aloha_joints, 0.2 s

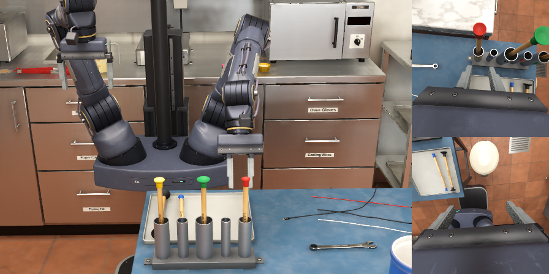R joints -28 18 0 59 -19 112 23, 418 -154 376, 0 0 -100, 0 -100 0, 110. L joints -7 25 -3 83 -27 44 15, 613 240 182, 51 1 -86, 1 -100 0, 36. Torso joints 472. Base. Camera 1844 174 847, -92 -1 -40, -1 100 -1
[-0.130, 0.431, -0.061, 1.451, -0.473, 0.773, 0.257, 0.32, -0.497, 0.308, 0.004, 1.028, -0.332, 1.959, 0.398, 1.00, 0.472, 0.000, 0.000, 0.000]

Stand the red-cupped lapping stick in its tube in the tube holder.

[-0.092, 0.525, -0.054, 1.350, -0.452, 0.764, 0.218, 0.32, -0.497, 0.308, 0.004, 1.028, -0.332, 1.959, 0.398, 1.00, 0.472, 0.000, 0.000, 0.000]
